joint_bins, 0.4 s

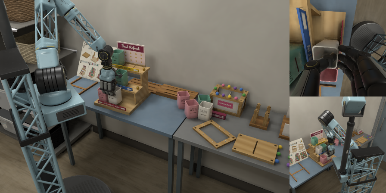R joints -75 42 -57 140 72 36 109, 442 178 137, 2 1 -100, -87 -50 -2, 0, tips 0 -14 175, 30 9 178, 0 8 178, -30 7 178. Torso joints 599. Base. Camera -137 -1249 1020, 43 74 -52, 85 -52 -3

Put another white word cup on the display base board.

134 133 136 127 136 126 122 0 128 128 128 128 128 128 128 128 128 128 128 128 128 128 128 128
